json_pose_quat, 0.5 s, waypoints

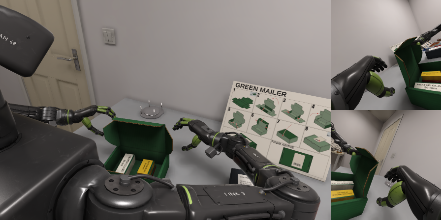R 530 -106 961, 6 74 -67, 40 60 69, 66, tips 15 6 124, 21 87 125, 4 87 125, -12 87 122, -27 90 109. L 471 193 965, 34 -64 -68, -61 41 -69, 66, tips 15 -7 124, 21 -87 125, 4 -87 125, -12 -88 122, -28 -90 109. Base. Camera -121 -380 1488, 77 40 -50, 45 -89 -1
{"right": {"position": [0.530, -0.106, 0.961], "rotation": [0.058, -0.200, -0.893, -0.399], "gripper": 0.066, "thumb": [0.015, 0.006, 0.124], "index": [0.021, 0.087, 0.125], "middle": [0.004, 0.087, 0.125], "ring": [-0.012, 0.087, 0.122], "little": [-0.027, 0.090, 0.109]}, "left": {"position": [0.471, 0.193, 0.965], "rotation": [0.028, -0.374, 0.838, -0.396], "gripper": 0.066, "thumb": [0.015, -0.007, 0.124], "index": [0.021, -0.087, 0.125], "middle": [0.004, -0.087, 0.125], "ring": [-0.012, -0.088, 0.122], "little": [-0.028, -0.090, 0.109]}, "base": [0.000, 0.000, 0.000]}

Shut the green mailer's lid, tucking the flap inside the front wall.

{"right": {"position": [0.501, -0.103, 1.003], "rotation": [0.164, -0.066, -0.879, -0.442], "thumb": [0.015, 0.007, 0.124], "middle": [0.004, 0.088, 0.125]}, "left": {"position": [0.446, 0.177, 1.009], "rotation": [-0.064, -0.246, 0.848, -0.464], "index": [0.021, -0.088, 0.125], "little": [-0.027, -0.090, 0.109]}, "base": [0.000, -0.001, 0.000]}
